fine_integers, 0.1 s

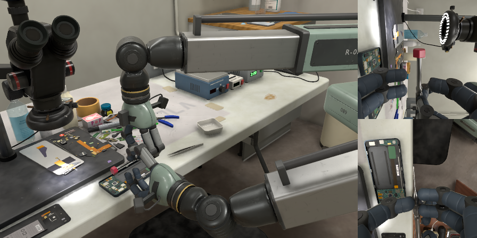R 683 -194 99, 0 0 -100, -56 83 0, 4, tips 0 -12 129, 12 9 130, -12 8 130. L 716 -168 101, 58 -82 0, -2 -2 100, 26, tips 0 22 130, 12 -21 130, -12 -21 130. Camera 711 415 509, -17 -87 -46, -98 21 -3
68289,-19385,9857,-9224,30010,-15,363,0,-1229,12906,1151,851,13042,-1152,837,13015,71585,-16784,10064,15307,4585,5057,2587,0,2239,12954,1152,-2057,13027,-1151,-2057,13027

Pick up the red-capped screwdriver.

68284,-19381,9874,-9222,30007,-15,0,0,-812,12600,1151,459,12855,-1152,486,12815,72105,-17433,10058,15307,4604,5062,2617,0,2283,12951,1152,-2145,13062,-1151,-2144,13062
